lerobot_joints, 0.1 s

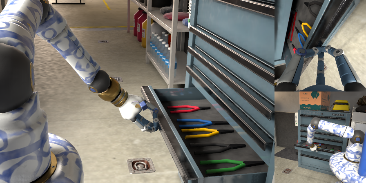R joints -27 73 -33 89 -51 22 -49, 630 -143 54, 31 -68 -66, -28 60 -75, 0, tips 0 -3 142, 5 6 145, -5 6 145. Torso joints 277. Camera -369 -342 574, 90 24 -36, 27 -96 2
{"j1.pos": -26.6, "j2.pos": 72.6, "j3.pos": -32.7, "j4.pos": 88.9, "j5.pos": -51.0, "j6.pos": 22.5, "j7.pos": -49.5, "grip.pos": 0, "thumb_x.pos": 0.0, "thumb_y.pos": -2.6, "thumb_z.pos": 141.7, "index_x.pos": 5.0, "index_y.pos": 5.6, "index_z.pos": 145.3, "middle_x.pos": -5.3, "middle_y.pos": 5.5, "middle_z.pos": 145.3, "t1.pos": 276.7}

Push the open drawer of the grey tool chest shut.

{"j1.pos": -18.4, "j2.pos": 74.3, "j3.pos": -32.1, "j4.pos": 82.4, "j5.pos": -52.2, "j6.pos": 21.4, "j7.pos": -54.2, "grip.pos": 12, "thumb_x.pos": 0.0, "thumb_y.pos": 7.4, "thumb_z.pos": 134.7, "index_x.pos": -16.0, "index_y.pos": -6.4, "index_z.pos": 128.3, "middle_x.pos": 15.7, "middle_y.pos": -7.5, "middle_z.pos": 128.3, "t1.pos": 276.6}
